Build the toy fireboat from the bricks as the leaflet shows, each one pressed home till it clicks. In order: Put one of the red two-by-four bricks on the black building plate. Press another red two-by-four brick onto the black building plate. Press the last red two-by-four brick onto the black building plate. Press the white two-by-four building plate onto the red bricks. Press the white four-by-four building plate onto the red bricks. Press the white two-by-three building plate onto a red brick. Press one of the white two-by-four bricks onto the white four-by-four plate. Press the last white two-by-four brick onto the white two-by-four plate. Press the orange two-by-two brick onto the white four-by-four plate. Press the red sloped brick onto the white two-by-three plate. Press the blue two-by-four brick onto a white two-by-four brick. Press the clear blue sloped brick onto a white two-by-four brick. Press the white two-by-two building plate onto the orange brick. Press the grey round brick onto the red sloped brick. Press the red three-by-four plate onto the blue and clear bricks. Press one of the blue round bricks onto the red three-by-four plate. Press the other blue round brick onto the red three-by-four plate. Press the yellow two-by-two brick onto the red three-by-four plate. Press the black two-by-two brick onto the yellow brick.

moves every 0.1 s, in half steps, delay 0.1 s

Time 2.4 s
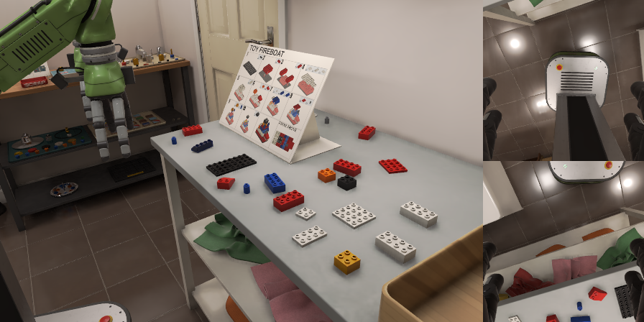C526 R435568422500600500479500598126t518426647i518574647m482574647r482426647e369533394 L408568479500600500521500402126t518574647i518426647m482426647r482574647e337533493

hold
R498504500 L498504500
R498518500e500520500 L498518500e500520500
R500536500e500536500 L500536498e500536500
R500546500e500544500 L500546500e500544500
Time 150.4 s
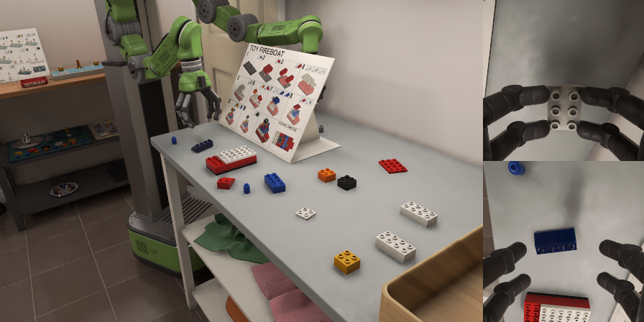C526 R464596521505600493578500562070t518457645i518543645m482543645r482457645e413566577 L556606574500600500569500573025t518522630i518480630m482480630r482521630e500543628

Rt500496501i500504501m500504501r500496501
Rt500486503i500515503m500514503r500486503
Rt500476503i500525503m500523503r500476503
Rt500475500i500525500m500522501r500476500
Ri500517499m500518499r500483499
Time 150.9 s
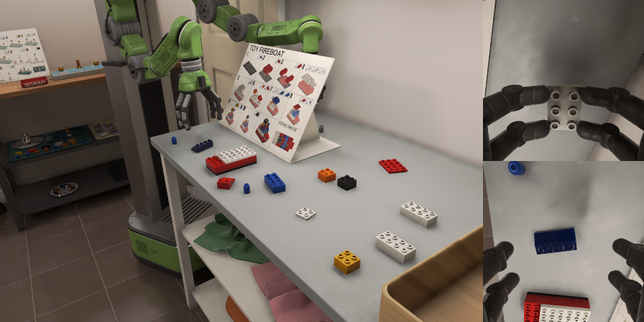C526 R464596521506600493578500562108t518438648i518562648m482561648r482438648e413566577 L556606574500600500569500573025t518522630i518480630m482480630r482521630e500543628

Rt500494499
Rt500497499i500503499
hold
Rt500499500
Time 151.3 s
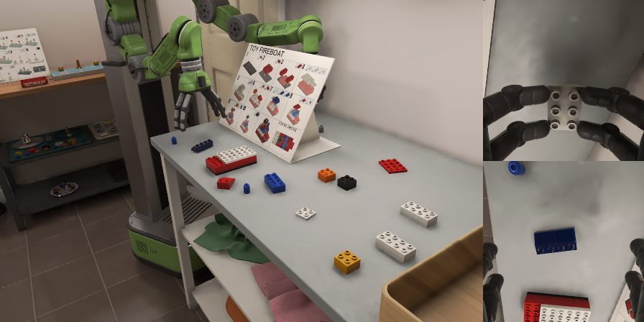C526 R464596521506600493578500562126t518427647i518574647m482574647r482426647e413566577 L556606574500600500569500573025t518522630i518480630m482480630r482521630e500543628

Rt500507500i500497500m500496500r500504500 L493496507
Rt500513500i500491500m500490500r500509500 L475492522
Rt500512500i500488500m500489500r500511500 L458490539
Rt500509500i500489500m500490499r500510499 L443490560498502498500i500506497
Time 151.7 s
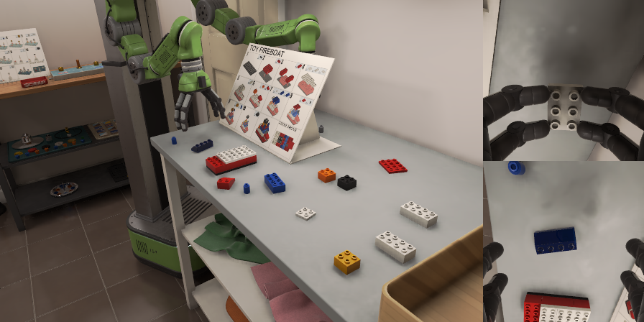C526 R464596521505600493578500562115t518436647i518567647m482567647r482433647e413566577 L552605577500600500569500573025t518522630i518480630m482480630r482521630e498546630

Rt500506500i500489500m500490499r500510499 L437488573
Ri500489500m500489500r500510500 L436490579500502500500
Rt500504500i500489500m500488500r500512500 L437492577
Rt500505500i500489500m500488500r500512500 L437494577
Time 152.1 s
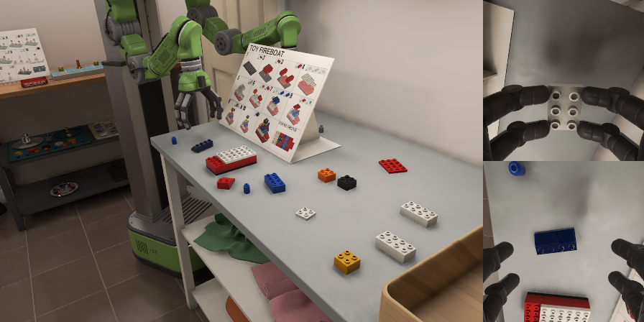C526 R464596521506600493578500562094t518444647i518553647m482554647r482446647e413565577 L539603592502600498570500572025t518522630i518480630m482480630r482521630e485558643

Rt500507500i500488500m500488500r500511500 L437494577500502500500
Rt500508500i500488500m500488500r500512500 L433496575
Rt500509500i500488500m500488500r500512500 L429496574
Rt500509500i500489500m500489500r500512500 L424496567500502500500
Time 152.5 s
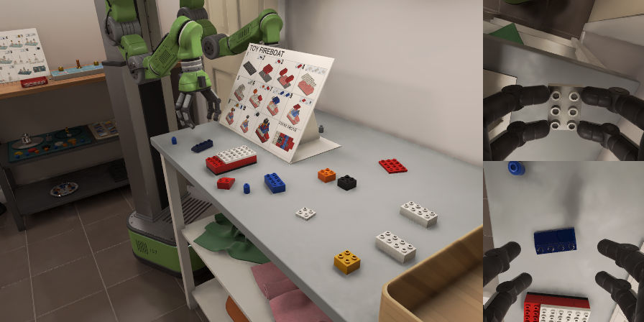C526 R464596521505600493578500562072t518452647i518540647m482540647r482460647e413566577 L525601608503600497570500571025t518522630i518480630m482480630r482521630e471564658

Rt500509500i500495500m500495500r500505500 L422498557
Rt500509500i500495500m500495500r500505500 L419500539
Rt500508500i500499500m500499500r500501500 L422500520e450496544
Rt500503500i500492499m500492499r500508499 L440500505500502500500e467492532
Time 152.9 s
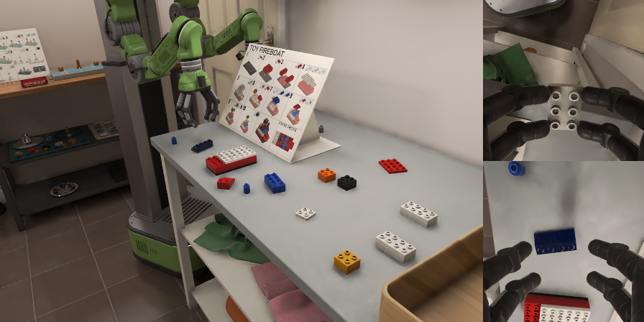C526 R464596521505600493578500562052t518463647i518532647m482532647r482468647e413566577 L508601619504600496571500570025t518522630i518480630m482480630r482521630e456566671

Rt500502500i500499500m500499500r500502500 L459502498e481490519
Rt500502500i500498500m500499500r500502500 L480502499
Rt500506499i500495499m500495499r500505499 L494500501500500502500
Rt500503500i500501500m500501500r500498500
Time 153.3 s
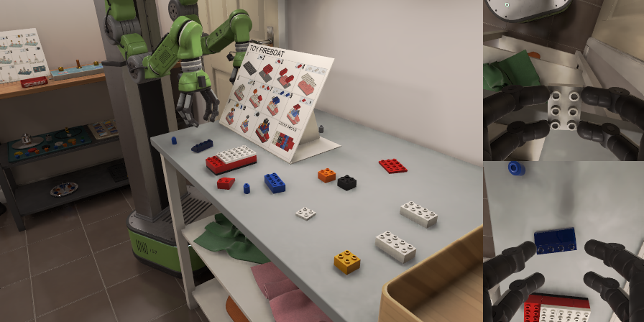C526 R464596521505600493579500562046t518467647i518529647m482529647r482472647e413565577 L501601619504600496572500570025t518522630i518480630m482480630r482521630e451564676

Rt500502500
B499499500
B497493502
B492482506
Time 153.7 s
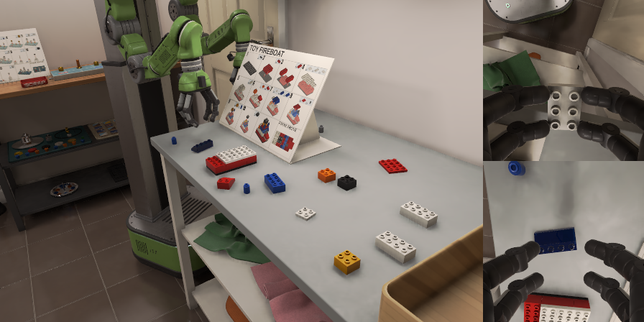C526 R464596521505600493578500562043t518470647i518529647m482529646r482470647e413565577 L501601619503600496572500570025t518522630i518480630m482480630r482521630e451564676

B487471509
L489496494 B482461512
B479453514
B476447516
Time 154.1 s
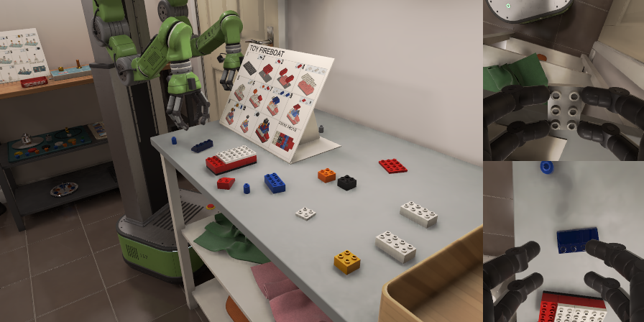C526 R455596514506600493576500564043t518470647i518529647m482529646r482470647e404565570 L489601613503600496569501572025t518522630i518480630m482480630r482521630e440564670

B475443518
B475442519
B475443518
B476447516
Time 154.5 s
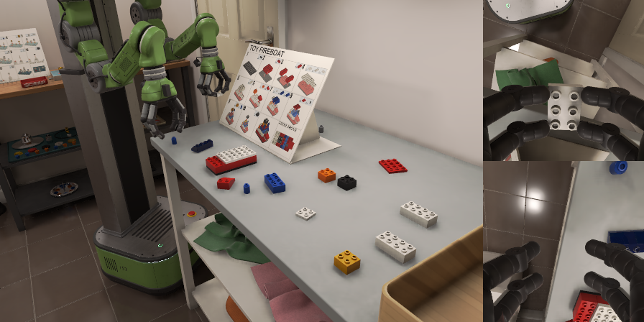C526 R439596500506600494573500569043t518470647i518529647m482529646r482470647e386565554 L468601600504600496565500576025t518522630i518480630m482480630r482521630e416564655

B478452515
B481458513
B485467510
B490478507
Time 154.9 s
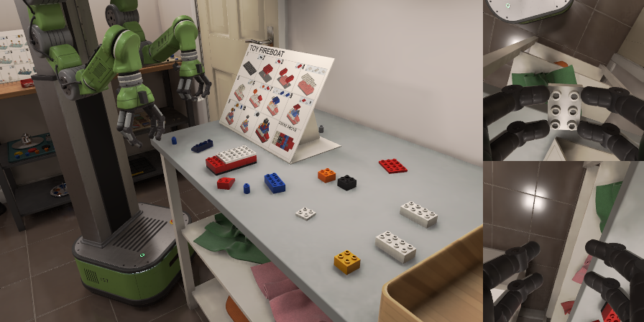C526 R427596488507600494570500572043t518470647i518529647m482529646r482470647e371565539 L451601590504600497562500578025t518522630i518480630m482480630r482521630e397564642

B495489504
B498495504
B500493509
B499487518
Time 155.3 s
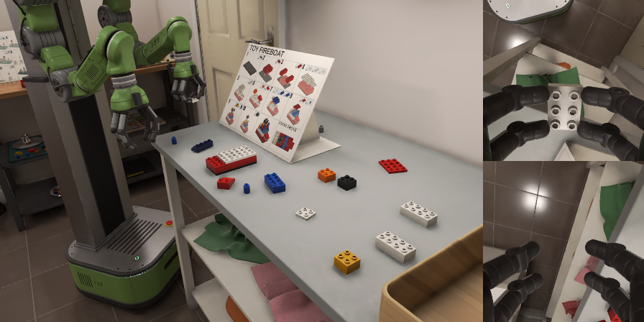C526 R426596486506600494569500573043t518470647i518529647m482529646r482470647e367565535 L448601588504600496561500579025t518522630i518480630m482480630r482521630e390564638

B499479528
B498471537
Li500506496 B498465546
B498460553
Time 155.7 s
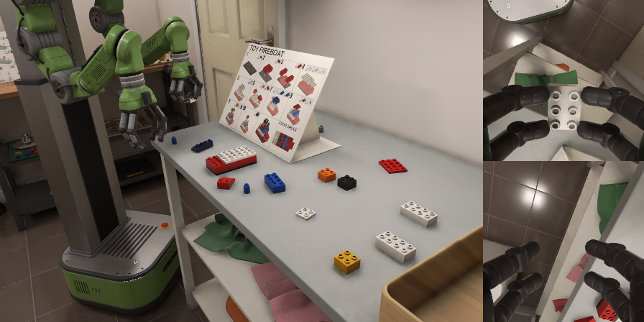C526 R432596484507600495561500579043t518470647i518529647m482529646r482470647e369565528 L444601588504600497553500585025t518522630i518480630m482480630r482521630e384564633

B498455560
Li500506497 B498451566
B499447571
B499444575
